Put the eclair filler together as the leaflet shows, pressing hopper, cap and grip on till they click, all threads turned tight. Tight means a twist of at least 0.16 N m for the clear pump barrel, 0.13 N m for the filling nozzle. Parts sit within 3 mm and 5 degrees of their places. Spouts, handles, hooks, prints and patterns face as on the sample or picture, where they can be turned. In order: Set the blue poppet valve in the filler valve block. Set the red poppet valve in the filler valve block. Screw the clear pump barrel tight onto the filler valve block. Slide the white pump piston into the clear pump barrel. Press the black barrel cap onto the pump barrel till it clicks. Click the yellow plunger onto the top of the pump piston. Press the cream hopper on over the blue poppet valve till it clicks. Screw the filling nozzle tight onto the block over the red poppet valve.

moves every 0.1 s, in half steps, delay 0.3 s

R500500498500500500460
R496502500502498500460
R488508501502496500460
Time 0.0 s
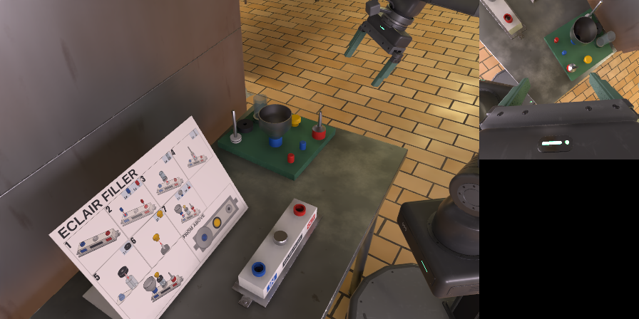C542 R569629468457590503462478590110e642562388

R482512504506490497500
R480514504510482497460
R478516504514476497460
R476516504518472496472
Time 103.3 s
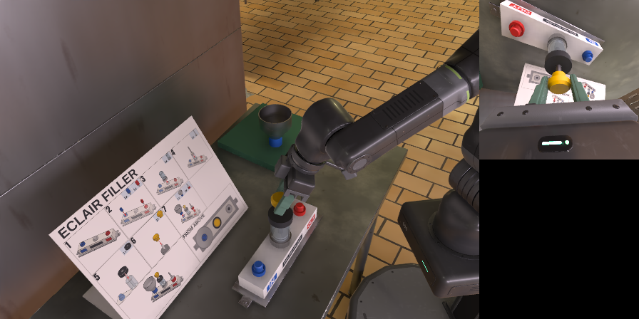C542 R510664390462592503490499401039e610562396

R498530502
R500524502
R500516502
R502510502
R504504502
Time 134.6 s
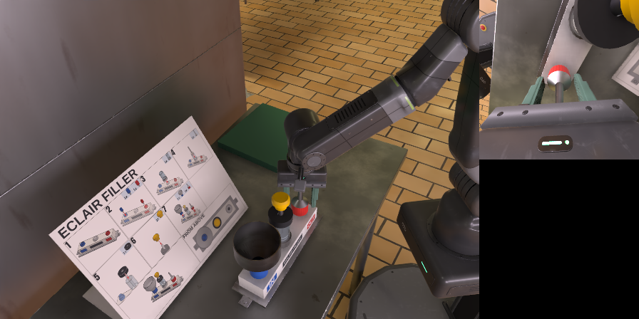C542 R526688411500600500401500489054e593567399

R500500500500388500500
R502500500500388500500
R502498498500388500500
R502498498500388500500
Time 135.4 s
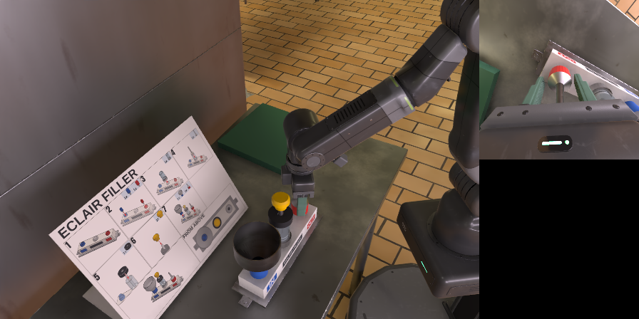C542 R525688411500600500520500402054e593567399

R502498498500388500500
R502498498500388500500
R504500500500388500500
R504500502500388502500
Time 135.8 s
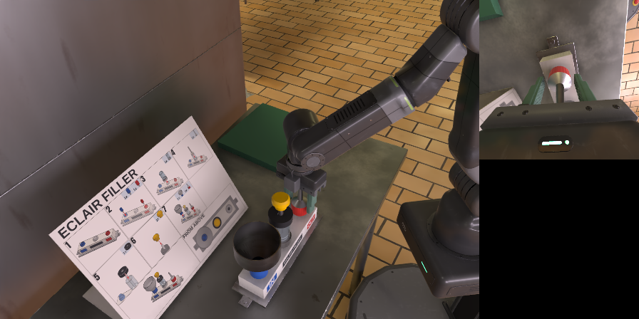C542 R525688410500600500586500448054e593567399

R502500500500388502500
R502498500500388500500
R502498500500392500500
R502500502500416500500
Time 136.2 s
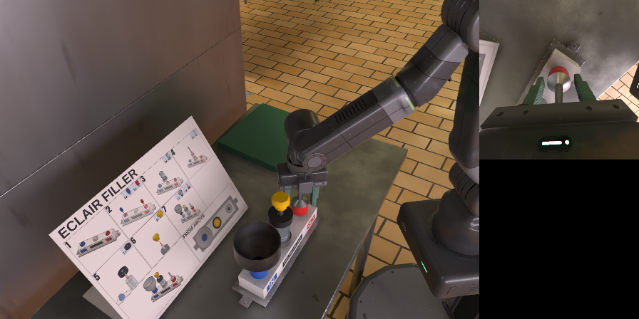C542 R526688410500600500596500528054e593567399

R502500500500446500500
R502500500500474500500
hold
hold
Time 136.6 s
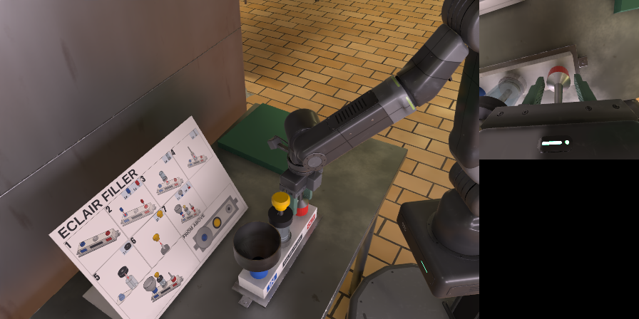C542 R526688410500600500561500579054e593567399

R502498500
R502498500500500500482
hold
hold
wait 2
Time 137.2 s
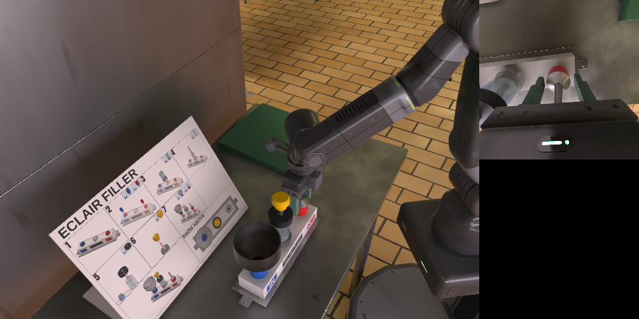C542 R526688410500600500559500581050e593567399

hold
R502500502500502500494
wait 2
R502500502500516500500
R502500502500536500500
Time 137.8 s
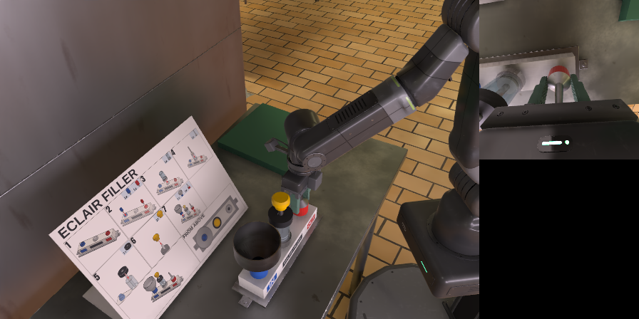C542 R526688410500600500559500581041e593567399

R502500502500568500500
R502500502500598500500
R502500502500612500500
R502500502500614500500
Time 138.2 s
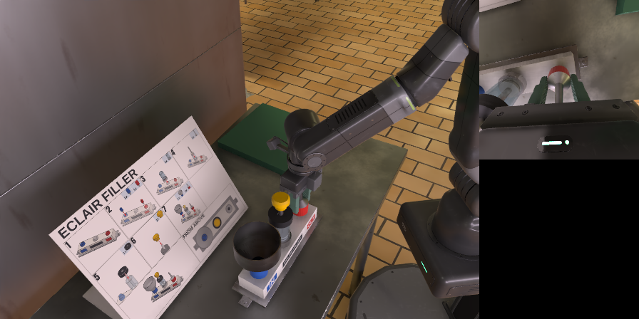C542 R526688410500600500573500569041e593567399

R500500502500612500500
R500500502500612500500
R500500502500614500500
R500500502500614500500
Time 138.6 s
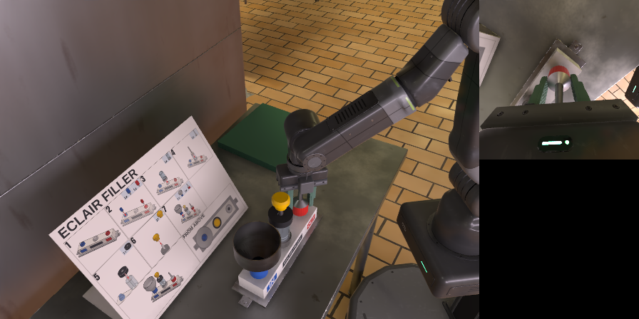C542 R526688410500600500600500495041e593567399

R500500502500614500500
R500500504500614500500
R500500504500614500500
R500500504500614500500
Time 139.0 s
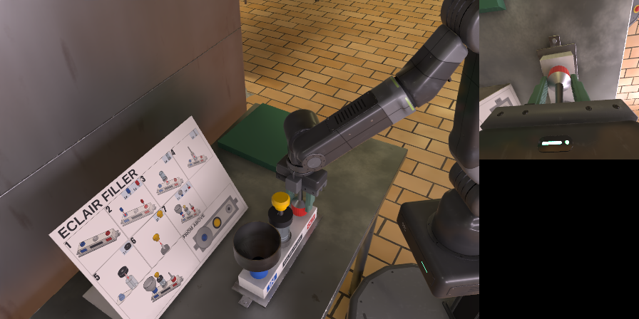C542 R525688410500600500564500423041e593567399

R502500504500614500500
R502500504500614500500
R502500504500614500500
R502500504500614500500
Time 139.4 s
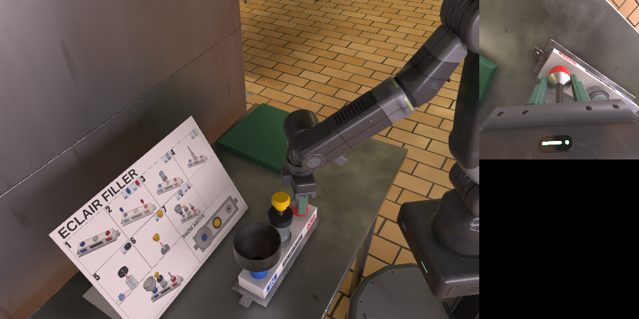C542 R525688410500600500486500401041e593567399

R502500504500614500500
R502500504500614500500
R504500504500614500500
R504500504500614500500
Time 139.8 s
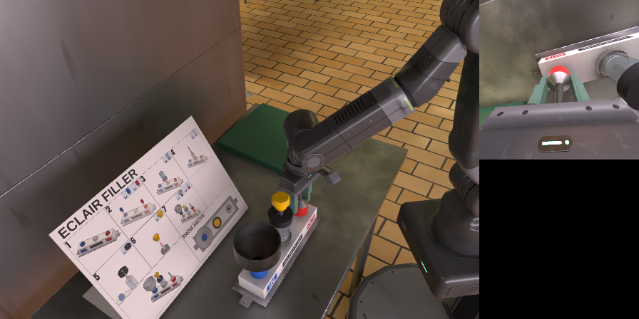C542 R525688410500600500417500443041e593567399

R504500504500612500500
R504500504500608500500
R504500504500584500500
R504500504500554500500
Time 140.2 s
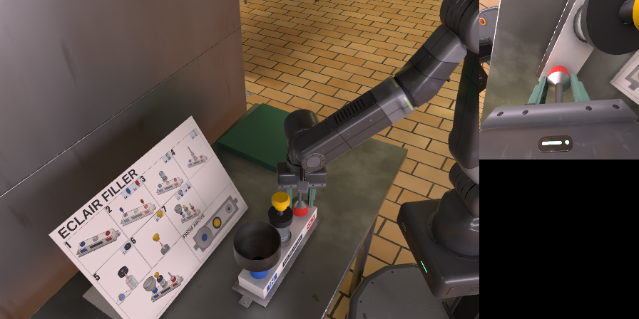C542 R526689410500600500403500523041e593567399

R504500504500528500500
hold
hold
R504500504502500500513
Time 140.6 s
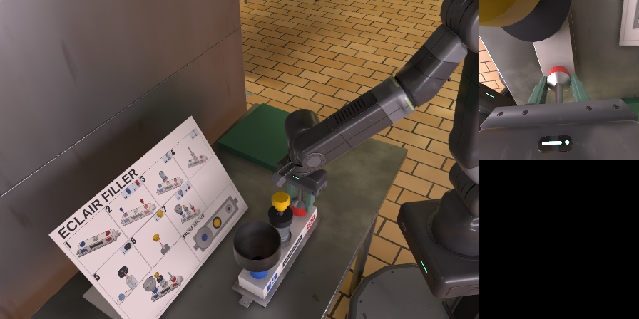C542 R526689410500600499427500569041e593567399

hold
hold
hold
hold
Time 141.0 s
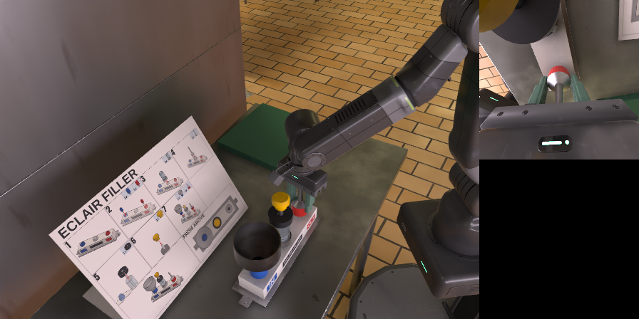C542 R526689410499600500429500570041e593567399

hold
hold
hold
R500498500500484500500
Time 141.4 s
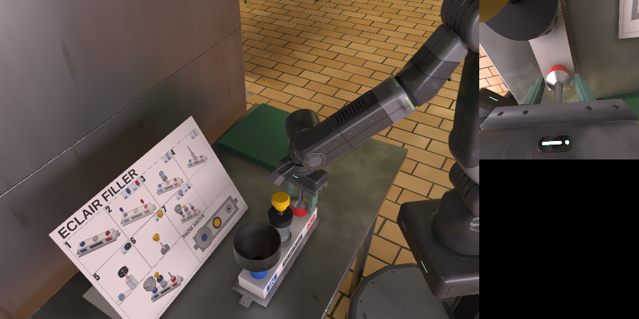C542 R526689411500600500429500570054e593567399

R500498500500462500500
R500500500500432500500
R502500500500404500500
R500498500500390500500
R500498500500388500500
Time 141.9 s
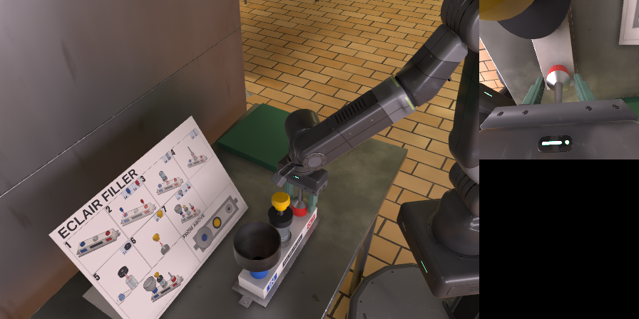C542 R526689411500600500417500555054e593567399

R500500500500388500500
R500500500500388500500
R500498500500388500500
R500498500500388500500
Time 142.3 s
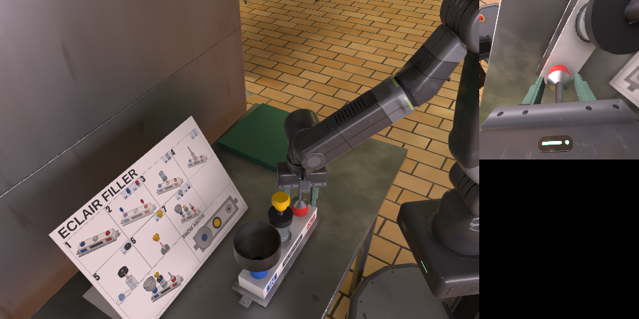C542 R526689411500600500402500479054e593567399

R502498498500388500500
R502500498500388500500
R502500498500388500500
R500500500500388500500
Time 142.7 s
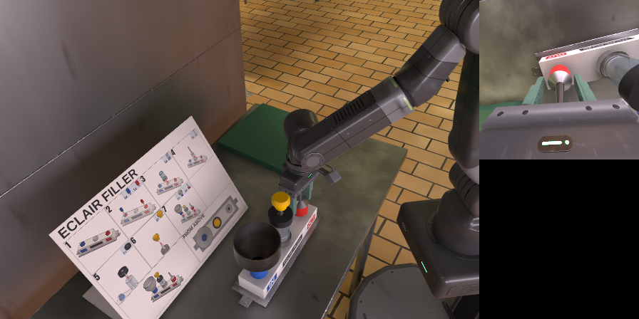C542 R525689411500600500450500414054e592567399

R500498500500388500500
R502498500500388500500
R502498498500388502500
R502498498500388502500
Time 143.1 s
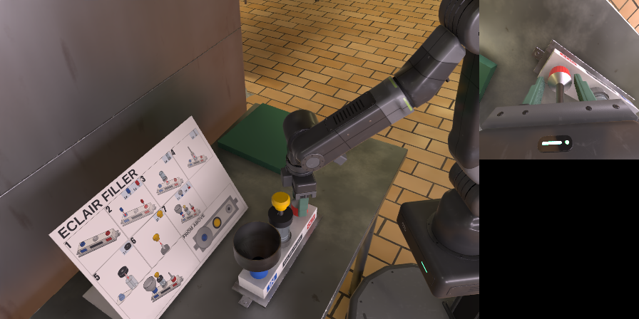C542 R525689411501600500530500405054e592567399

R504500500500388500500
R504500500500388500500
R502500500500388500500
R502498500500388500500
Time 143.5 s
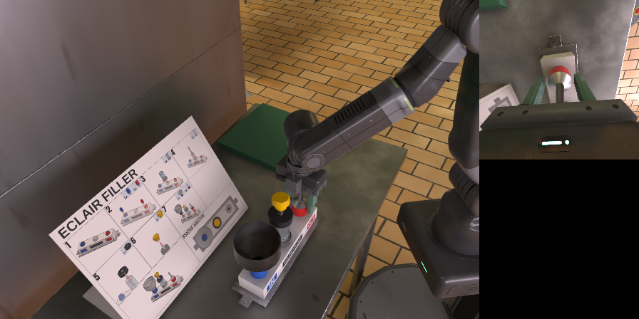C542 R525689410500600500591500458054e593567399

R504498500500388500500
R504498500500392502500
R502500500500418502500
R502500502500448500500
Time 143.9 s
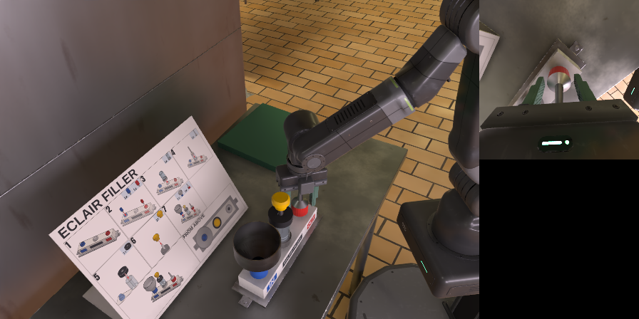C542 R526689410500600500592500538054e593567399

R502500502500474500500
hold
hold
R502498500500500500482
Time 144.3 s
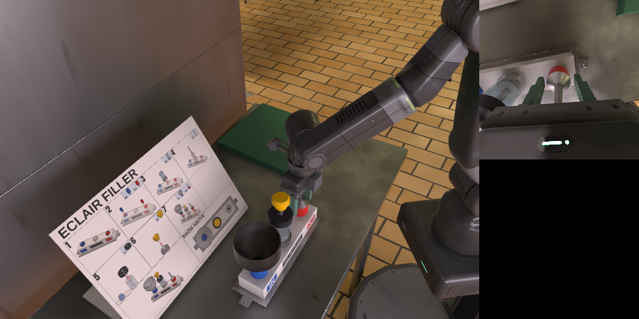C542 R526689410500600500560500580054e593567399

hold
hold
hold
hold
hold
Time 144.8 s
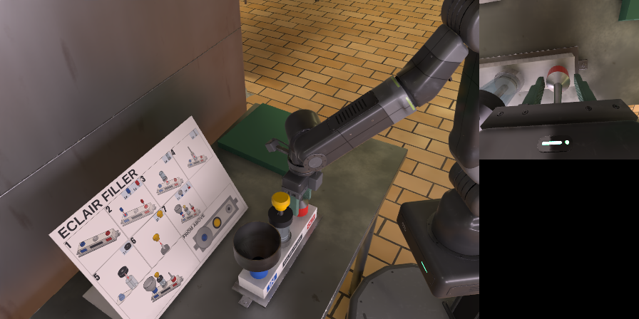C542 R526689410500600500559500581044e593567399

R502500502500500500493
R502500502500500500504
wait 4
R502500502500516500500
R502500502500538500500
R502500502500570500500
R502500502500598498500
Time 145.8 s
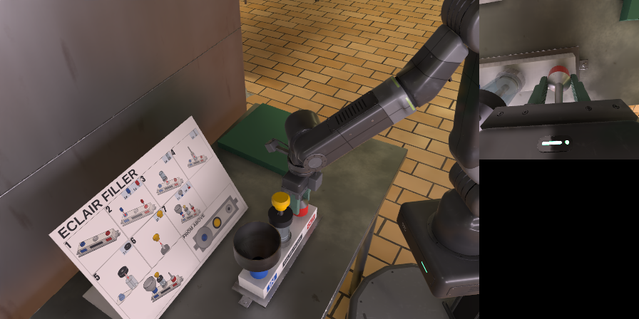C542 R526689410499600500560501580041e593567399

R502500502500610498500
R500500502500614500500
R500500502500614500500
R500500502500614500500
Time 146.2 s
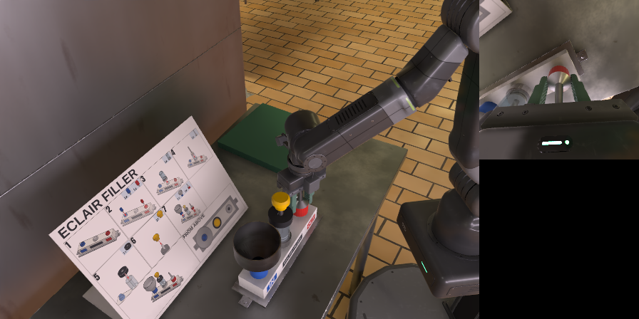C542 R526689410500600500593500536041e593567399

R500500502500614498500
R500500502500614498500
R500500504500612500500
R500500504500612500500
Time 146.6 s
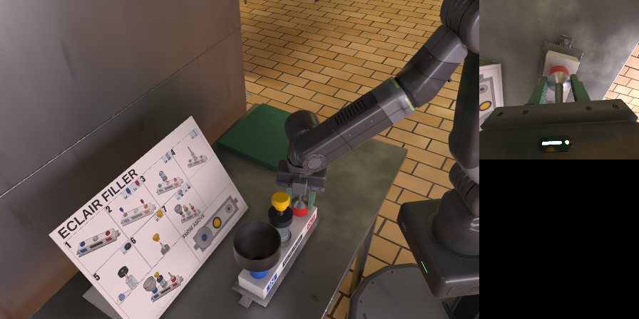C542 R525689410500600500589500455041e593567399

R500500504500614500500
R502500504500614500500
R502500504500614500500
R502500504500614500500
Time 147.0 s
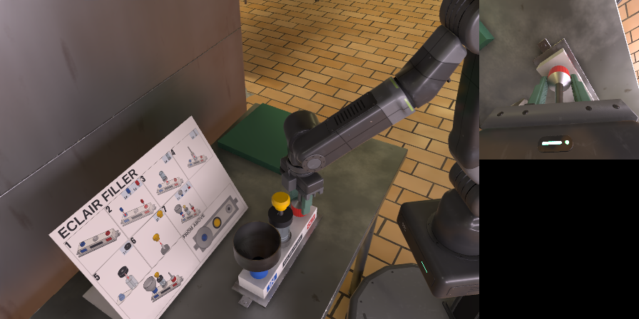C542 R525689410500600500528500404041e592567399

R502500504500614500500
R502500504500614500500
R502500504498614500500
R504500504498612500500
